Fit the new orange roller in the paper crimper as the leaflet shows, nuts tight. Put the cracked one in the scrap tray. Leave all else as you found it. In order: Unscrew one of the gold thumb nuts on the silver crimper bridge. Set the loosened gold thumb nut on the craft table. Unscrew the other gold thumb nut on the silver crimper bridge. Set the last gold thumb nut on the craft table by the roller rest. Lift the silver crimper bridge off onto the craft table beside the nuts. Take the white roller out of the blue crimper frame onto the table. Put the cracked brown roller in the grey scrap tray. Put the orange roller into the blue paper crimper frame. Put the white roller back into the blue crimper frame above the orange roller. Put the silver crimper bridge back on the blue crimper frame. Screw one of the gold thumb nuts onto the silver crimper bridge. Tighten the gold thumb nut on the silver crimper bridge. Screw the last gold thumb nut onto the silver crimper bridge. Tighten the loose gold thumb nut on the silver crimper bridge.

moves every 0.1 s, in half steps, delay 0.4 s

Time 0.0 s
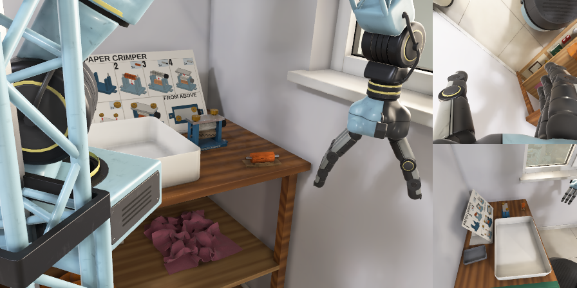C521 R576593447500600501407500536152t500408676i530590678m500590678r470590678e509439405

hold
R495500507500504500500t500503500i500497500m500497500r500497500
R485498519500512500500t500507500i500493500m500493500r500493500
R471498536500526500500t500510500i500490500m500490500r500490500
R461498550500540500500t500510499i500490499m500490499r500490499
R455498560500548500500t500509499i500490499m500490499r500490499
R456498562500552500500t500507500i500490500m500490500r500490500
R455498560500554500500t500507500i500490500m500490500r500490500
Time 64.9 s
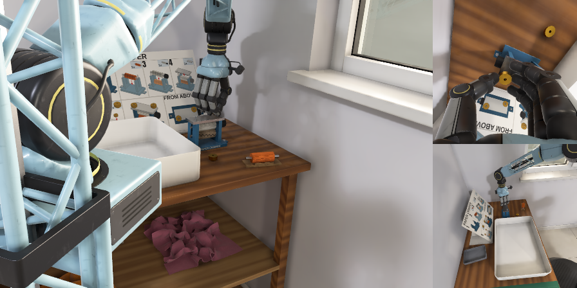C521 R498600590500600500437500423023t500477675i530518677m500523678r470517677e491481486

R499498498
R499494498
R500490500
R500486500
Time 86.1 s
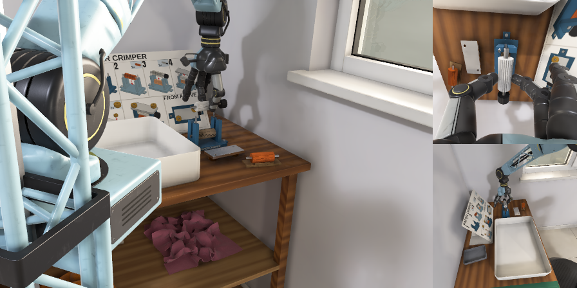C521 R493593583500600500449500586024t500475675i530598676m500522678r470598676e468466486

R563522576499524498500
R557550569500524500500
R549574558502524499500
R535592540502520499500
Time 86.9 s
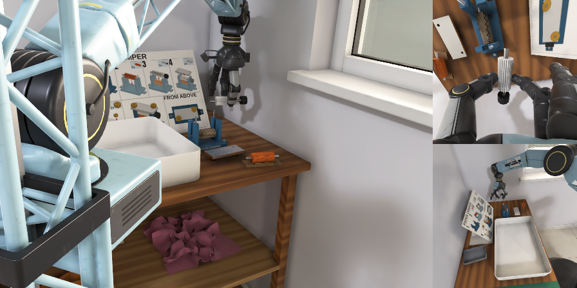C521 R512599605500600499475501597024t500475675i530598676m500522678r470598676e476499502

R500546500
R500528500
R500516500t500510497m500484495
R498508501t500504499m500494498
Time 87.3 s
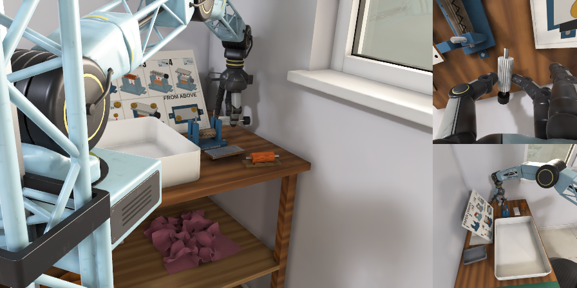C521 R514617607500600499481501598024t500475675i530598676m500522678r470598676e477512505

Rt500499500m500501500
hold
Rt500499500
R501500497t500499500m500500499
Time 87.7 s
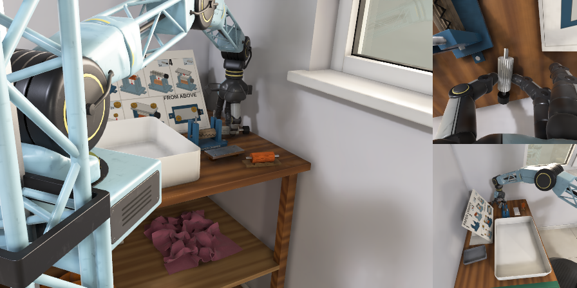C521 R514623607500600499481501598024t500475675i530598676m500522678r470598676e478514506

Rt500497500m500502500
Rt500493500i500509495m500506500r500509495
Rt500494500i500515491m500506500r500515491
Rt500497500i500519487r500519487
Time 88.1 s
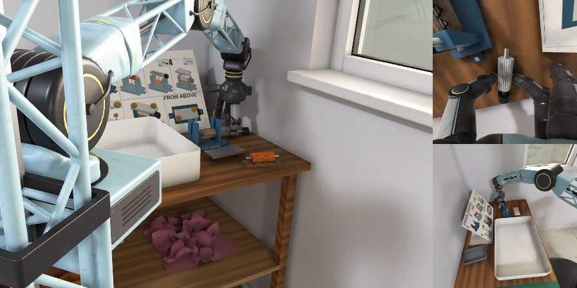C521 R514623608500600500480500598028t500473676i530598676m500524678r470598676e478514506

Rt500499500i500517488r500516488
R500492500i500512491r500512491
R500478500i500507494r500507494
R500454500t500499500i500503497m500501500r500504497
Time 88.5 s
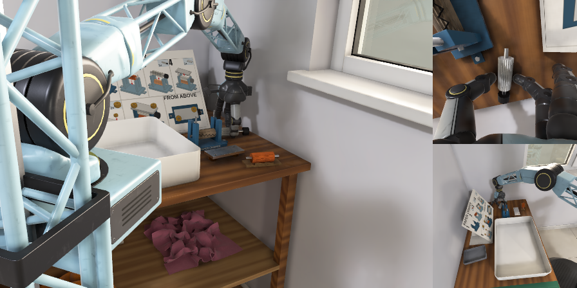C521 R514624607500600500480500598039t500468676i530608670m500530678r470609670e478514505

R499432498i500502498r500502498
R491416491500496500500i500505496
R482406478500492500500
R467410463500488500500i500503497
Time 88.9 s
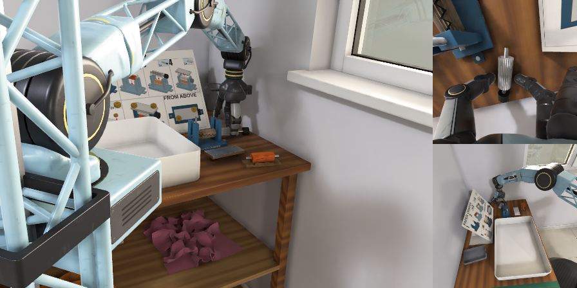C521 R514621607500600500480500598040t500467676i530622660m500531678r470623659e477511505

R454426447500484500500
R444446437498482501500
R440466430498482501500
R443482431498482501500
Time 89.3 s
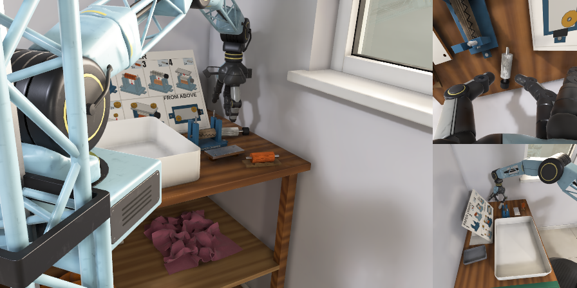C521 R511603604500600500477500597042t500467676i530625657m500531678r470624657e475493499

R451494442498480501500
R463500456498480501500
R475504470498482501500
R483504480498486501500
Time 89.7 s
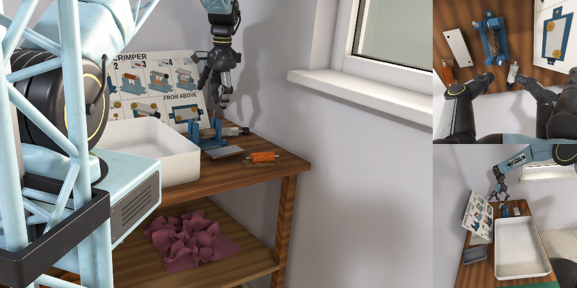C521 R500593591500600501464499593042t500467676i530625657m500531678r470624657e469472489

R489502488498490501500
R494502492498494501500
hold
hold
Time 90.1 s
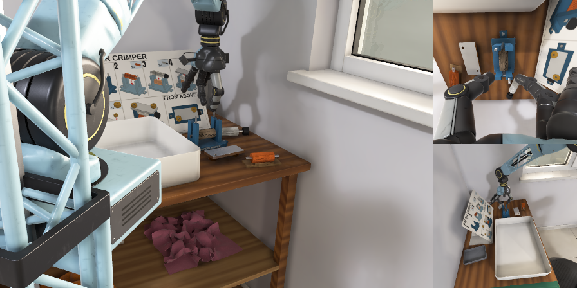C521 R492593583500600501452500588042t500467676i530625657m500531678r470624657e468465485

R500500500500500500500
hold
hold
R502512499t500501500m500499500
